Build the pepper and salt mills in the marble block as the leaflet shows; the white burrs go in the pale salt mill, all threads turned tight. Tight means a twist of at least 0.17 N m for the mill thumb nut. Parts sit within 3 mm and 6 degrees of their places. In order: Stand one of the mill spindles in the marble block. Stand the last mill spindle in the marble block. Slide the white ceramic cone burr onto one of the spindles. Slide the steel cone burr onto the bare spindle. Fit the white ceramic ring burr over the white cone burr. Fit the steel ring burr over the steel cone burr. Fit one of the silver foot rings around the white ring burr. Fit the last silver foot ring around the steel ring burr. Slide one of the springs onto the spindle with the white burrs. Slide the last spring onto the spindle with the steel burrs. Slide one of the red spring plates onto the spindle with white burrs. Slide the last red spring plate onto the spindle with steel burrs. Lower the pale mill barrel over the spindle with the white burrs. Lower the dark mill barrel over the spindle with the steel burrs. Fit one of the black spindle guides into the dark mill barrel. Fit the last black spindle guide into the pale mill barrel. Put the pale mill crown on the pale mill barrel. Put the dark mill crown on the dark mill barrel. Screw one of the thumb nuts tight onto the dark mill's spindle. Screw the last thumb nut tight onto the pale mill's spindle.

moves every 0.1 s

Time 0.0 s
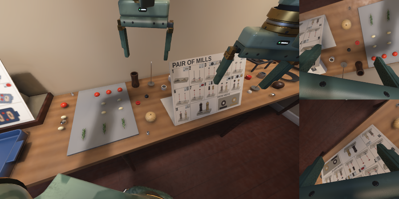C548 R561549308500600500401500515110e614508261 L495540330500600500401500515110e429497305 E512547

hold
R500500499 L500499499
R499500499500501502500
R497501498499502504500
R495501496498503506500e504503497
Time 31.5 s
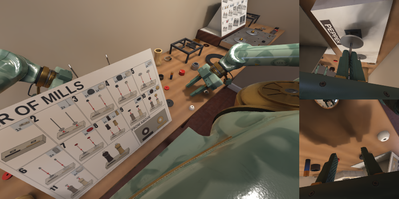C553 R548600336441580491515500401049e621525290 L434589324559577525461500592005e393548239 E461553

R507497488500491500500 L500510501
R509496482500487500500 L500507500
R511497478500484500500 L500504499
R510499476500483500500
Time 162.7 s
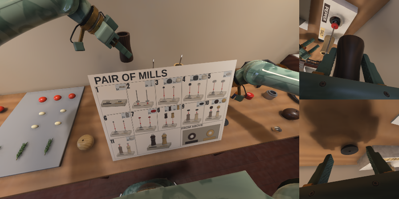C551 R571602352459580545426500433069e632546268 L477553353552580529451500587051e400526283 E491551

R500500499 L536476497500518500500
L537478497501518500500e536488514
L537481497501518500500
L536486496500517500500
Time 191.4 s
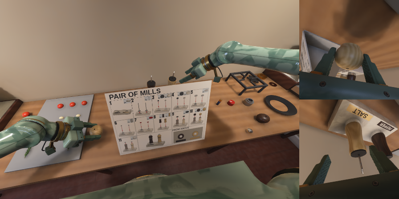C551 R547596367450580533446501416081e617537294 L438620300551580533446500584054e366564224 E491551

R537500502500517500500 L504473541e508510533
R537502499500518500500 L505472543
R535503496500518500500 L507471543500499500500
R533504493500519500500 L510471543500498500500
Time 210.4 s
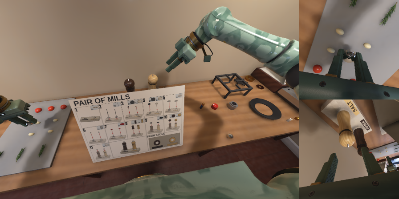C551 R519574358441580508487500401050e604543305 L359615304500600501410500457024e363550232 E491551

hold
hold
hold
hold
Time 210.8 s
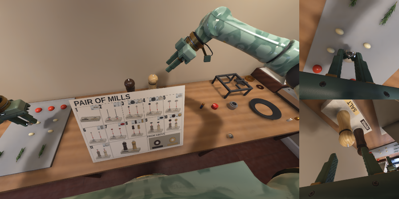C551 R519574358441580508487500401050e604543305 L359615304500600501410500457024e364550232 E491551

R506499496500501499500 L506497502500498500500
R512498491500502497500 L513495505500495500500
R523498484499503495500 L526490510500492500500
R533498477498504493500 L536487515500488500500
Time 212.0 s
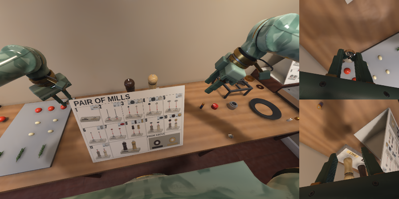C551 R561581329471595510468500405050e630538275 L405599325499600500445500416024e373548260 E491551

R537529472496505492500 L547483520500484499500
R536532474496505492500 L548483520500484500500
R535534475497505492500 L548483520500484500500
R533535475497505493500 L547483520501484500500
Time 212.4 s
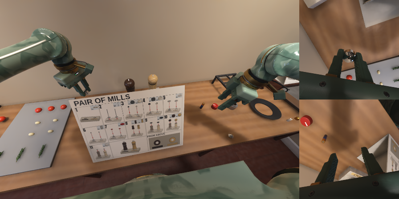C551 R577595318483598508461500408050e635539260 L426592334499600499467499406024e385542275 E491551

R532536476497504493500 L547483520501484499500
R531537477497504494500 L547484520500484499500
R530537477497504494500 L548485520500484500500
R530537478497504494500e502500484 L548486520501484500500
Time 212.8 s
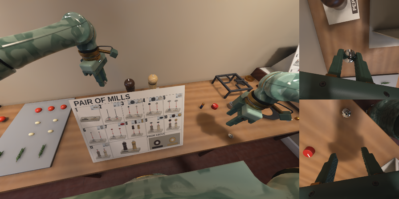C551 R591611308492600504455500411050e637538250 L446585343500600499491499400024e401534288 E491551

R527535479497504495500e501502487 L548488519501485500500e547470518
R524530481498503496500 L547490518501486499500e551462514
R518522486498502497500 L538492516501488499500e544472508
R511513492499502497500 L528496511501491499500e535485505
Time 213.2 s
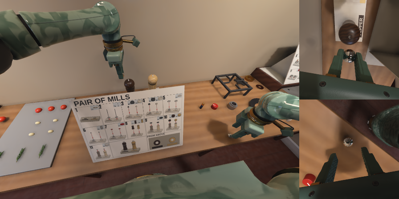C551 R601625300498600500451499413050e637538246 L466582352500600499512499401024e422523295 E491551

R504505496 L516503507501495500500e521494502
R500501498 L507508503501497500500
L502505501
hold
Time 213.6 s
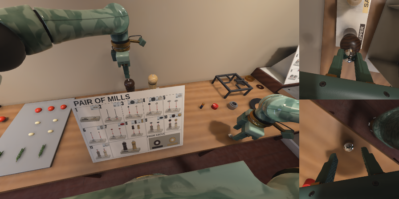C551 R602626299500600500450500413050e637538245 L471583354500600500518500402024e428521295 E491551

hold
L501503499
L501506498
L501508498
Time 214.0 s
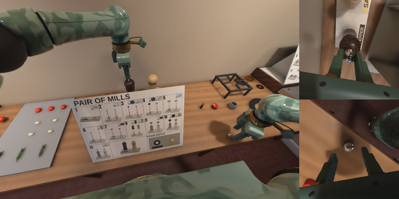C551 R602626299500600500450500413050e637538245 L471585353500600500518500402024e428522296 E491551

L500508499
L500507499
L500505499
hold
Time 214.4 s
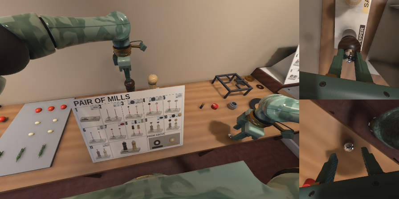C551 R602626299500600500450500413050e637538245 L471588353500600500518500402024e428523296 E491551

hold
hold
L500501500
L500503500500504500500
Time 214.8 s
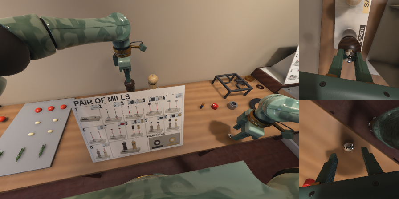C551 R602626299500600500450500413050e637538245 L471589353500600500517500401024e428524296 E491551

L500502500500522500500
L500501500500541500500
L500501500500550500500
L500501499500552500500
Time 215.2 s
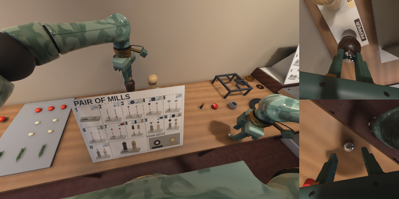C551 R602626299500600500450500413050e637538245 L471589353500600500458500409024e427528297 E491551

L500501499500552500500
L500501500500552500500
L500500500500552500500
L500500499500552500500
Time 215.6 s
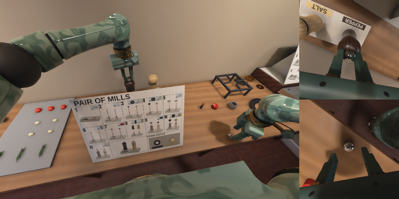C551 R602626299500600500450500413050e637538245 L471589353500600500406500465024e426533297 E491551

L500500499500552500500
L500500499500552500500
L500500500500552500500
L500500500500552500500
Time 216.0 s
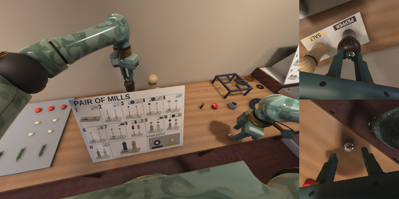C551 R602626299500600500450500413050e637538245 L471589353500600500409501542024e426538297 E491551

L500500499500552500500
L500500499501552500500
L500500500501552501500
L500500500501552501500
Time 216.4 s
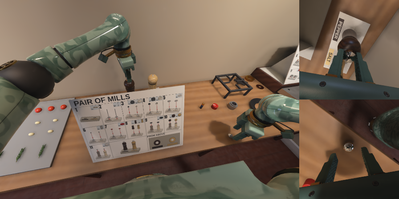C551 R602626299500600500450500413050e637538245 L471589353500600500466500594024e426543297 E491551

L500500500500552500500
L500500500500552500500
L500500500501552500500
L500501500501552500500
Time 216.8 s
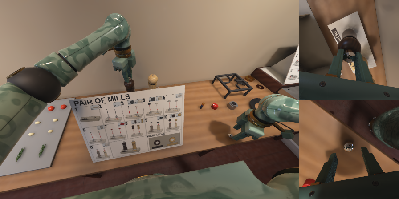C551 R602626299500600500450500413050e637538245 L471589353500600499543501590024e428547297 E491551

L500501500501552500500
L500501500501551500500
L500501500501552500500
L500501500501552500500
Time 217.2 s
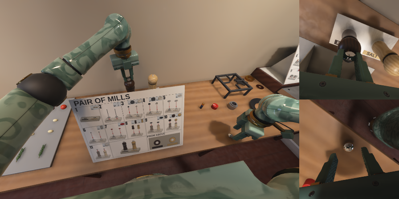C551 R602626299500600500450500413050e637538245 L471589353500600500594500534024e430551297 E491551

L500501500500552500500
L500501500500552500500
L500501500500552500500
L500501500501552500500e501504499
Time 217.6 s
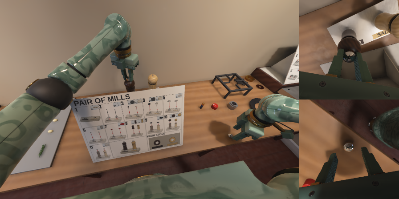C551 R602626299500600500450500413050e637538245 L471589353500600500590500457024e432555297 E491551

L500501500501552500500e498500500
L500501499500548500500
L500501500500530500500
hold
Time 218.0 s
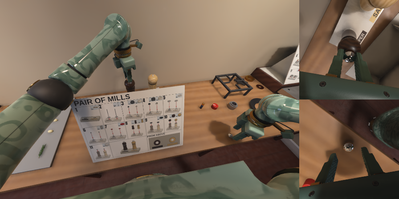C551 R602626299500600500450500413050e637538245 L471589353500600500554500416024e432556296 E491551

hold
hold
L500500500500500500512
hold
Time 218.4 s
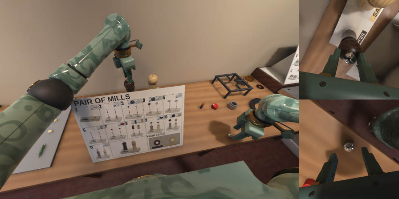C551 R602626299500600500450500413050e637538245 L471589353500600500553500415036e432556296 E491551

L501499499
L501499499500496500500
L500499499500477500500
L500500500500457500500
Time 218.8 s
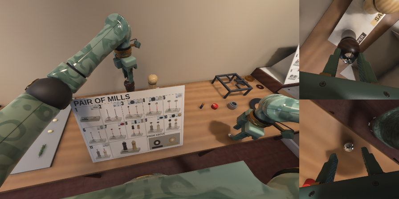C551 R602626299500600500450500413050e637538245 L471589353500600500572500430036e432555296 E491551

L499500500500449500500
L499499500500447500500
L500499499500447500500
L500499499500447500500
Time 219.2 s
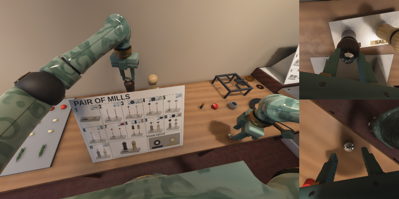C551 R602626299500600500450500413050e637538245 L471589353500600500600500502036e429550297 E491551

L500499500500447500500
L500499500500447500500
L500499499500447500500
L499500499500447500500
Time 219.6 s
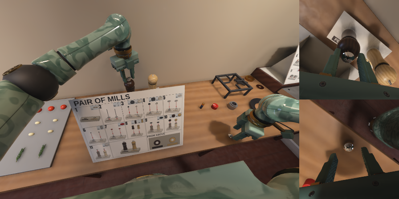C551 R602626299500600500450500413050e637538245 L471589353499600500574500567036e427546297 E491551

L499499500500448499500
L500499500500448499500
L500499499500447500500
L500500499500447500500
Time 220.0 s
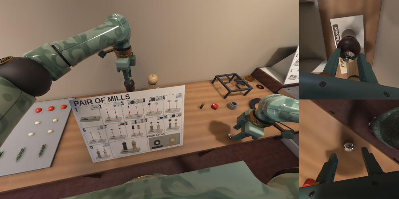C551 R602626299500600500450500413050e637538245 L471589353500600500494500600036e426541297 E491551

L500500499500447500500
L500499500500447500500
L500499500500447499500
L500499499500447499500
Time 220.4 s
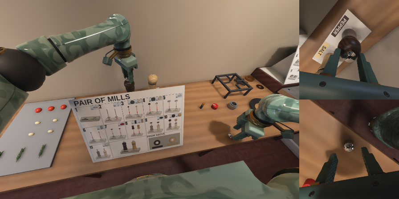C551 R602626299500600500450500413050e637538245 L471589353500600500424500565036e426536297 E491551

L499499499499447500500
L500499500499448500500
L500499500500448500500
L500500499501447500500
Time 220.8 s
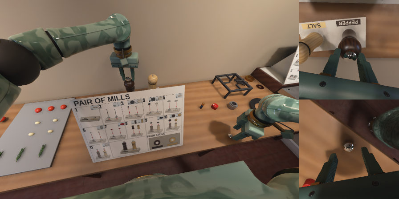C551 R602626299500600500450500413050e637538245 L471589353499600500400499501036e426531297 E491551

L500500499501447499500
L500499500500447499500e503485498
L500499500500447500500
L500499500500451500500
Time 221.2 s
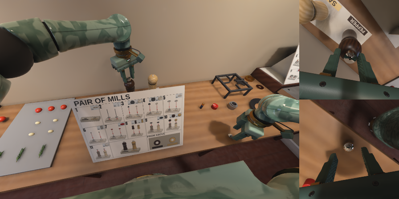C551 R602626299500600500450500413050e637538245 L471589353499600500437500422036e428525296 E491551

L499500499500470499500
L499499499500489499500
L499499500
L500499500500501500464
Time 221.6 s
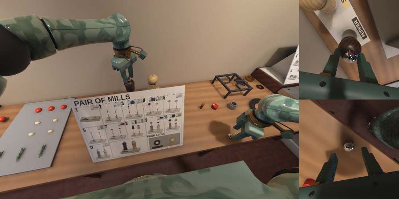C551 R602626299500600500450500413050e637538245 L471589353500600500452500412036e428524296 E491551

hold
hold
hold
L500500500500503500500
L500500499500522501500
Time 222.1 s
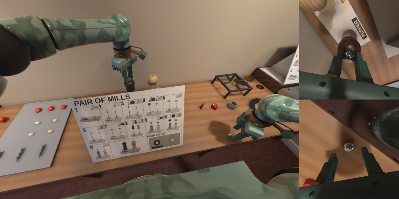C551 R602626299500600500450500413050e637538245 L471589353500600500450500413024e428524296 E491551

L500500499500543501500
L500500500500551500500
L500500500500552500500
L500500500500553500500
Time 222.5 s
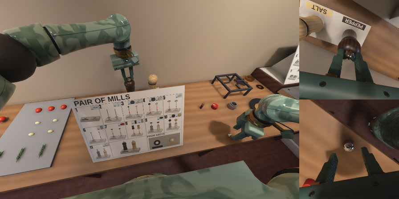C551 R602626299500600500450500413050e637538245 L471589353500600500406500467024e427529297 E491551

L500500499500553500500
L500500499500553500500
L500500500500553500500
L500500500500553500500e501509501
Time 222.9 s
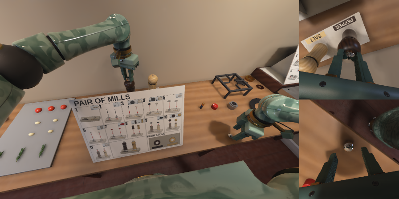C551 R602626299500600500450500413050e637538245 L471589353500600500411500545024e426535297 E491551

L500500500500553500500
L500500500501553500500
L500500500501553500500
L500500499501552501500
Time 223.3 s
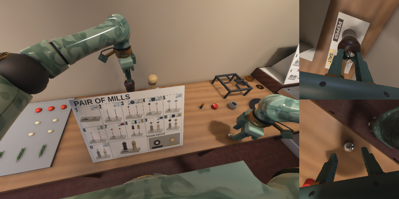C551 R602626299500600500450500413050e637538245 L471589353501600500470501595024e426539297 E491551

L500500499501553501500
L500500500500553500500
L500500500500553500500
L500500500501553500500
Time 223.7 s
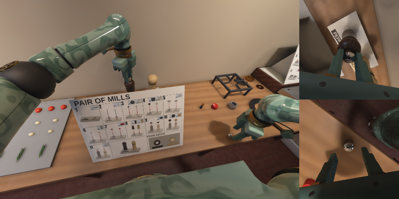C551 R602626299500600500450500413050e637538245 L471589353500600499548501588024e427544297 E491551

L500500500501553500500
L500500500500553500500
L500500500500553500500
L500500500500553500500
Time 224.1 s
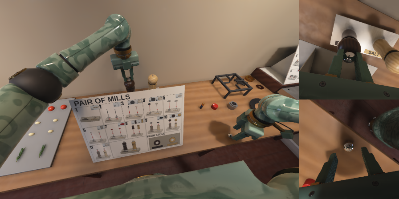C551 R602626299500600500450500413050e637538245 L471589353500600499596500527024e429548297 E491551

L500500499501553500500
L500500499501553500500
L500500500500553500500
L500500500500553500500
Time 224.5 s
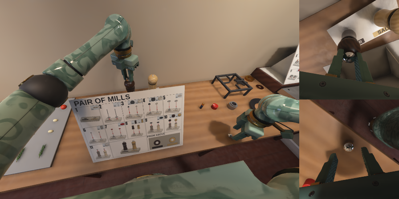C551 R602626299500600500450500413050e637538245 L471589353500600500586500449024e431553297 E491551

L500500500500549500500
L500500500500530500500
L500500500500510500500
hold
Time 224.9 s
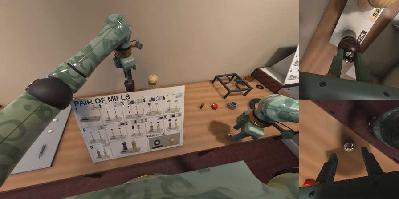C551 R602626299500600500450500413050e637538245 L471589353500600499554500416024e432555297 E491551

hold
L500500499501500500512
hold
L500500500
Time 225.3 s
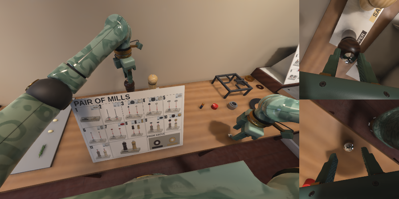C551 R602626299500600500450500413050e637538245 L471589353500600500554500416036e432555296 E491551

hold
L500499500500497500500
L500499499500478500500
L500500499500458500500
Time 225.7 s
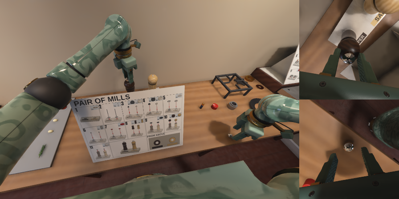C551 R602626299500600500450500413050e637538245 L471589353500600500571500430036e431554296 E491551

L499500500500448500500
L499499500500447500500
L500499500500447500500
L500499499500447499500
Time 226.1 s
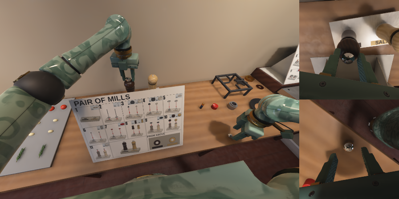C551 R602626299500600500450500413050e637538245 L471590353500600500600500503036e429550297 E491551

L500499499500447499500
L500500499500447500500
L500499500500447500500
L500499500500447500500
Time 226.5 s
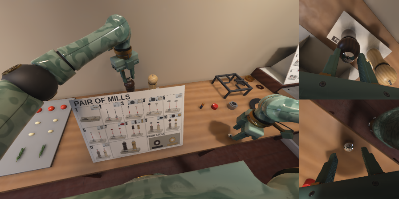C551 R602626299500600500450500413050e637538245 L471589353500600500568500574036e427545297 E491551

L499499500500447500500
L499499500500448500500
L500500499500448499500
L500500499500447499500
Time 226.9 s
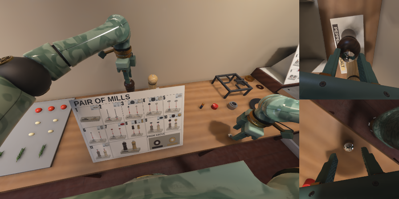C551 R602626299500600500450500413050e637538245 L471590353500600500494500600036e426541297 E491551

L500499499499447500500
L500499500499447500500
L500499500500447500500
L500499499500447500500
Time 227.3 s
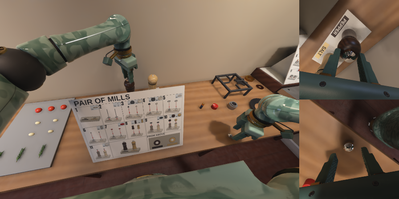C551 R602626299500600500450500413050e637538245 L471589353500600500424500565036e426536297 E491551

L500499499500448499500
L500500500500448500500
L499499500500447500500
L500499499500447500500
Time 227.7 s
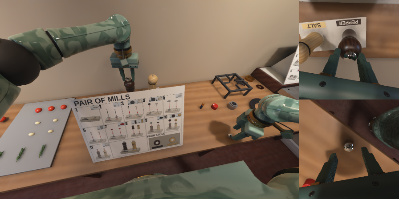C551 R602626299500600500450500413050e637538245 L471590353500600500400500501036e426531297 E491551

L500499499500447500500
L500500499500447500500
L499500500500447499500
L500499500500451499500
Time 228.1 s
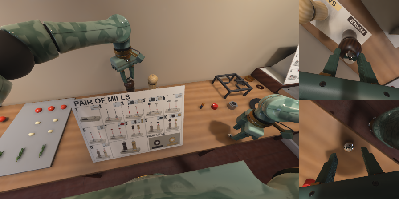C551 R602626299500600500450500413050e637538245 L471590353500600500437500422036e427526296 E491551

L500499500500470500500
L500499500500489500500
hold
L500500499500501500464
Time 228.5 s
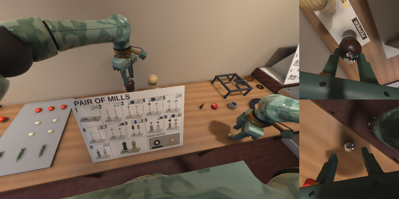C551 R602626299500600500450500413050e637538245 L471589353500600500452500412036e428525296 E491551

hold
hold
hold
L500499500500503500500
L500499500500522500500
